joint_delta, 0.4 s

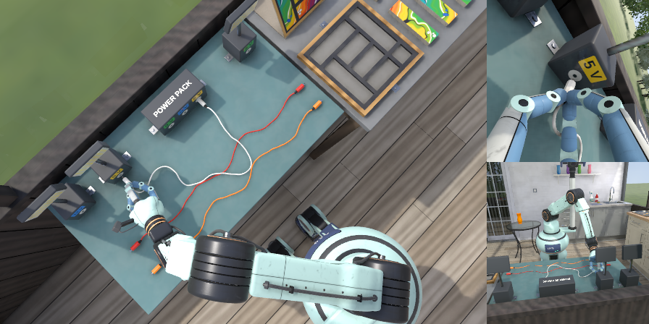R joints -37 51 105 49 -53 42, 570 287 866, 89 -4 -46, 19 -88 44, 1, tips 0 -9 146, 6 3 145, -8 7 146. Torso joints 279. Base. Camera 292 104 1914, 10 -10 -99, -69 -73 0

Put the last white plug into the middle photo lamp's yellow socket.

R495517475523482493499t500504498i498499499m505495497 B500500500
